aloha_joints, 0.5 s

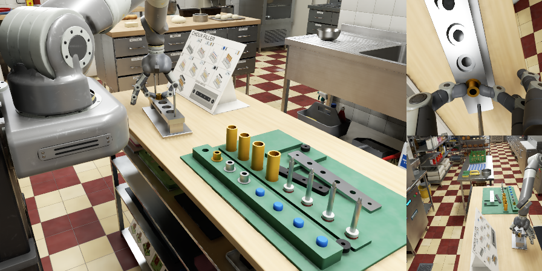R joints -35 68 34 63 -56 69 -102, 488 557 914, -1 0 -100, -90 44 1, 19, tips 0 -24 158, 30 95 176, 0 18 160, -30 95 176. Torso joints 869. Base. Camera -19 -650 1375, 46 78 -44, 86 -51 0
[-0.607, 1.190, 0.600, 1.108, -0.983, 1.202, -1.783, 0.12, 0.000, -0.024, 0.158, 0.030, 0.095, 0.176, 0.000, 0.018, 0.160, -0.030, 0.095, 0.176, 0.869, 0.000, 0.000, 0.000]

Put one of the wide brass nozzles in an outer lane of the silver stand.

[-0.595, 1.133, 0.608, 1.135, -0.972, 1.236, -1.801, 0.25, 0.000, -0.032, 0.158, 0.030, 0.112, 0.167, 0.000, 0.029, 0.160, -0.030, 0.112, 0.167, 0.869, 0.000, 0.000, 0.001]
